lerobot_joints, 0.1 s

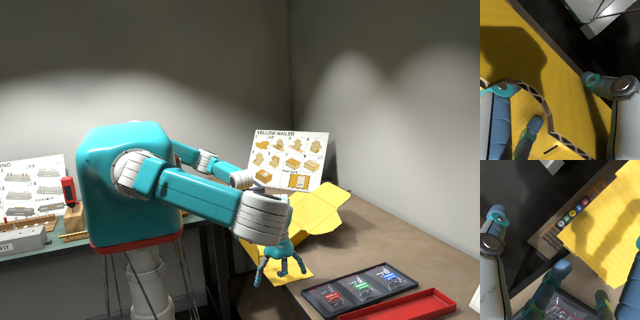R joints 58 64 -78 118 71 -73 67, 366 -268 856, 0 0 -100, 100 3 0, 126, tips 0 -73 123, 99 0 106, 0 73 123, 7 0 111. L joints 56 26 -70 101 59 -91 83, 371 66 835, 1 0 -100, -100 -3 -1, 61, tips 0 37 123, 36 0 123, 0 -37 123, -37 0 123. Torso joints 491. Base. Camera 27 -1158 1461, 26 93 -26, 95 -29 -8
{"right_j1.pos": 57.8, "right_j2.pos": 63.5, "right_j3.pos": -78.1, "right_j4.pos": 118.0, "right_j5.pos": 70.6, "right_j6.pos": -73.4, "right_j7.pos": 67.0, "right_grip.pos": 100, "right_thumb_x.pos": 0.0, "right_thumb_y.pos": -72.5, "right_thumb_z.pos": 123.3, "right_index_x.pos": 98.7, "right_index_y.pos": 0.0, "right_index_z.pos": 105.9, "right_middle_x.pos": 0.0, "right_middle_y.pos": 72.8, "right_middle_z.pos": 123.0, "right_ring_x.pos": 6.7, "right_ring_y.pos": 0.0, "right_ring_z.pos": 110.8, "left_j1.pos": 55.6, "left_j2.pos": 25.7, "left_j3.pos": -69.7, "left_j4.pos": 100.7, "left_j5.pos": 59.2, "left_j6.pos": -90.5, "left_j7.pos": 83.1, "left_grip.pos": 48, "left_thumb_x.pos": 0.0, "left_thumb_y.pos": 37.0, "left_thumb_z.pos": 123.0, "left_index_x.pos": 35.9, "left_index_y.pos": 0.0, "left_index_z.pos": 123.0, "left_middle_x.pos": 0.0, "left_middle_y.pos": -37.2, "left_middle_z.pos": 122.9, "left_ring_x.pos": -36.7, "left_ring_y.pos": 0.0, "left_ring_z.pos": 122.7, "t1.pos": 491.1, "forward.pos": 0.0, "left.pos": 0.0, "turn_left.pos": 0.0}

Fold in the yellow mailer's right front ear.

{"right_j1.pos": 55.5, "right_j2.pos": 65.0, "right_j3.pos": -78.7, "right_j4.pos": 124.8, "right_j5.pos": 66.9, "right_j6.pos": -74.0, "right_j7.pos": 72.4, "right_grip.pos": 100, "right_thumb_x.pos": 0.0, "right_thumb_y.pos": -72.0, "right_thumb_z.pos": 122.9, "right_index_x.pos": 98.6, "right_index_y.pos": 0.0, "right_index_z.pos": 106.0, "right_middle_x.pos": 0.0, "right_middle_y.pos": 72.7, "right_middle_z.pos": 122.9, "right_ring_x.pos": 6.9, "right_ring_y.pos": 0.0, "right_ring_z.pos": 110.6, "left_j1.pos": 54.9, "left_j2.pos": 25.3, "left_j3.pos": -70.5, "left_j4.pos": 98.7, "left_j5.pos": 58.8, "left_j6.pos": -89.3, "left_j7.pos": 81.8, "left_grip.pos": 37, "left_thumb_x.pos": 0.0, "left_thumb_y.pos": 25.1, "left_thumb_z.pos": 120.0, "left_index_x.pos": 48.2, "left_index_y.pos": 0.0, "left_index_z.pos": 125.7, "left_middle_x.pos": 0.0, "left_middle_y.pos": -39.1, "left_middle_z.pos": 123.9, "left_ring_x.pos": -41.7, "left_ring_y.pos": 0.0, "left_ring_z.pos": 124.9, "t1.pos": 490.4, "forward.pos": 0.0, "left.pos": 0.0, "turn_left.pos": 0.0}
